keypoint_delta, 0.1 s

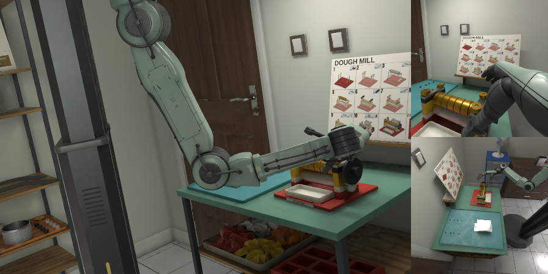R 358 379 1334, -10 69 72, 73 -44 53, 115, tips 20 -25 141, 27 134 144, 5 135 145, -16 134 141. Base. Camera 1300, -3 20 98, 99 16 0

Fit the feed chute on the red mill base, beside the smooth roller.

R464492548508512480507521488t500502501i500495502m500495503r500496502 B500500500
